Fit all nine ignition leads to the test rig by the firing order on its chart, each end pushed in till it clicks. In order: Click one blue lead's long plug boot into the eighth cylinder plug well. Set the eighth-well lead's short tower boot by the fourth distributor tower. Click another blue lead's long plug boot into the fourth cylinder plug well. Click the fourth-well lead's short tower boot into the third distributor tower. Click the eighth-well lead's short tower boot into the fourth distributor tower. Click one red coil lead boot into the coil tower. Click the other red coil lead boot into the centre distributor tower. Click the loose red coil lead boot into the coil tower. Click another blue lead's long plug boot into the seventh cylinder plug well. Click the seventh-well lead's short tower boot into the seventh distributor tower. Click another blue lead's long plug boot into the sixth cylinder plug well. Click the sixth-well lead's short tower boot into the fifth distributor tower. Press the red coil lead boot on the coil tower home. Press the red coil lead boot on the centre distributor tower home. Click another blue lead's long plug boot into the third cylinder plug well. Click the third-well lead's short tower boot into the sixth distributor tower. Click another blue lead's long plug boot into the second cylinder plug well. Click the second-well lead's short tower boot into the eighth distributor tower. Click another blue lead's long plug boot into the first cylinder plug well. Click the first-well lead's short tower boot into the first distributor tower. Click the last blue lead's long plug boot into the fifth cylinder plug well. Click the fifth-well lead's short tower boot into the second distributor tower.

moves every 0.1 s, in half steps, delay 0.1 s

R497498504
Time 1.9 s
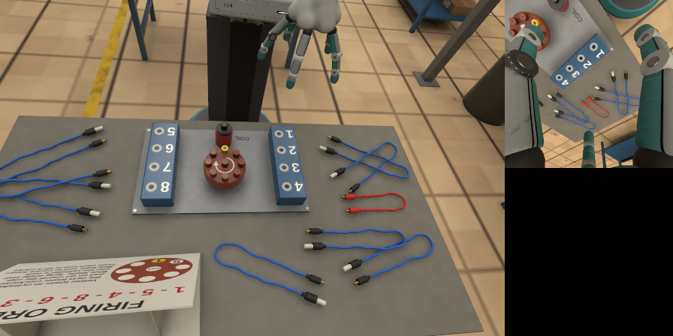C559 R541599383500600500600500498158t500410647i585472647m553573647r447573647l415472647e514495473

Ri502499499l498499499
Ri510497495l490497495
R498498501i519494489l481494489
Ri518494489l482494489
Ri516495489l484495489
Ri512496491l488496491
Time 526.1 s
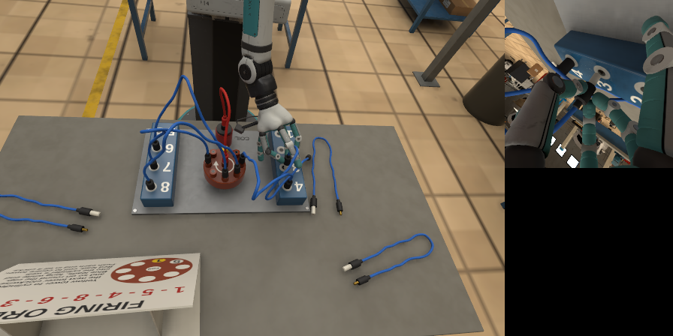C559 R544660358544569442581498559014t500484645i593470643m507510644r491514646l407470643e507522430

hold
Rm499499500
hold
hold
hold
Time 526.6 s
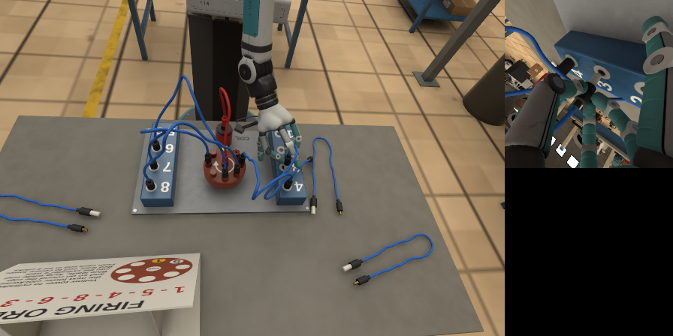C559 R544660358544569442581498559013t500484645i593470643m507509644r491514646l407470643e507522430

hold
hold
hold
hold
hold
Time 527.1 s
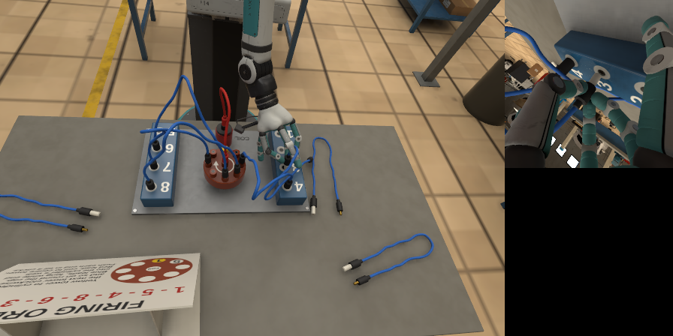C559 R544660358544569442581498559013t500484645i593470643m507509644r491514646l407470643e507522430

hold
hold
hold
hold
hold
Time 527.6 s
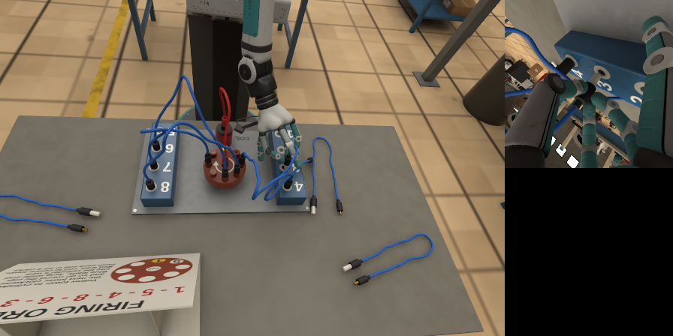C559 R544660358544569442581498559013t500484645i593470643m507509644r491514646l407470643e507522430

hold
hold
hold
hold
hold
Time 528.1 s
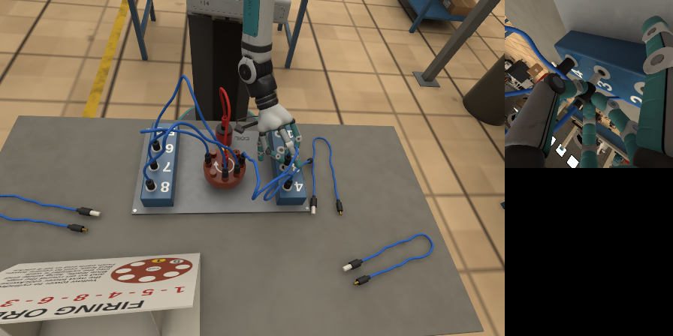C559 R544660358544569442581498559013t500484645i593470643m507509644r491514646l407470643e507522430

hold
hold
hold
hold
hold
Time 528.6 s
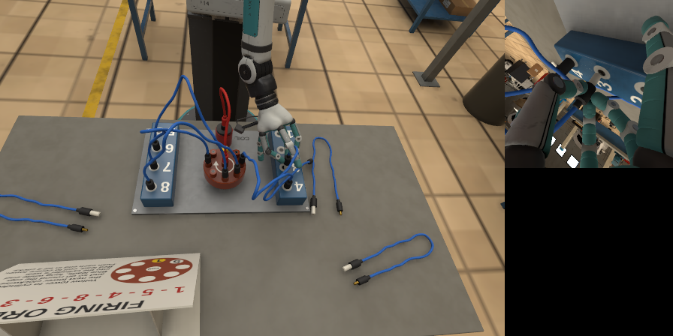C559 R544660358544569442581498559013t500484645i593470643m507509644r491514646l407470643e507522430

hold
hold
hold
hold
hold
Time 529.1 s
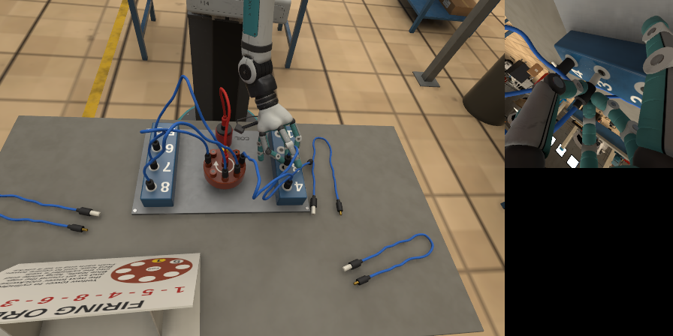C559 R544660358544569442581498559013t500484645i593470643m507509644r491514646l407470643e507522430

hold
hold
hold
hold
hold
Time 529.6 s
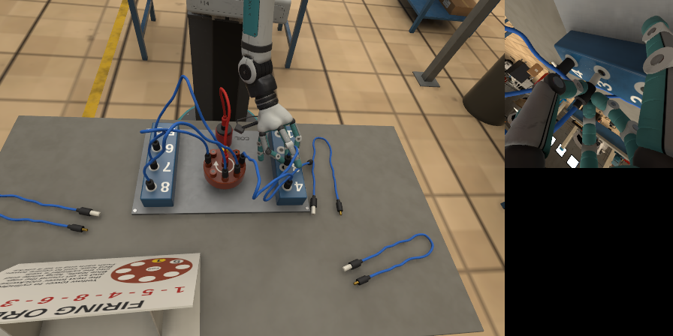C559 R544660358544569442581498559013t500484645i593470643m507509644r491514646l407470643e507522430

hold
hold
hold
hold
hold
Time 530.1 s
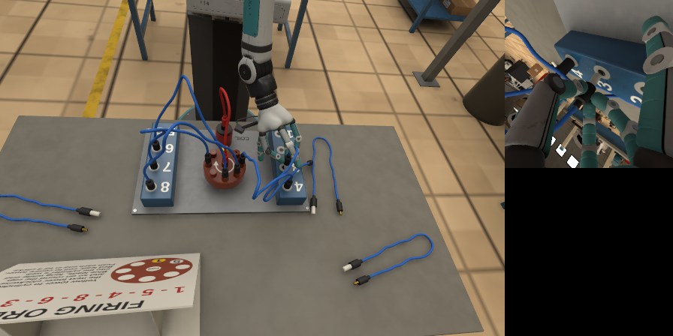C559 R544660358544569442581498559013t500484645i593470643m507509644r491514646l407470643e507522430

hold
hold
hold
hold
hold
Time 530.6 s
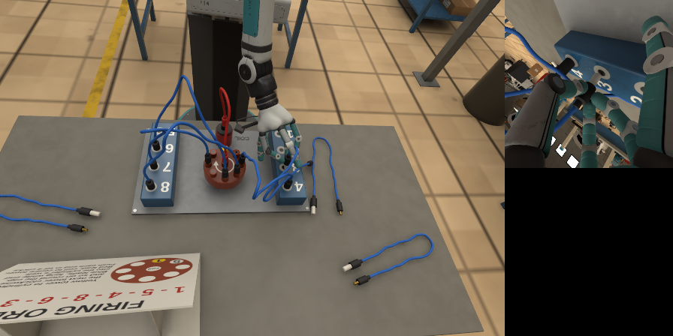C559 R544660358544569442581498559013t500484645i593470643m507509644r491514646l407470643e507522430

hold
hold
R498496501503500505500
R500496500507500510500
R501496502508500512500t500504498r503495497
